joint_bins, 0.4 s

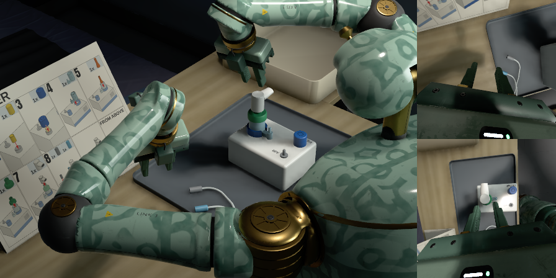R joints 130 -3 -100 62 -131 135 73, 581 -26 243, 14 -35 -93, -89 -45 4, 28. L joints 106 58 -81 121 -134 105 21, 529 241 145, 33 -5 -94, -14 -99 0, 40. Torso joints 193. Base. Camera -493 667 1053, 70 -38 -61, -49 -87 -2

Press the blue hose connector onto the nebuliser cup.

131 137 133 154 143 114 69 66 128 128 128 128 128 128 128 94 128 128 128 128
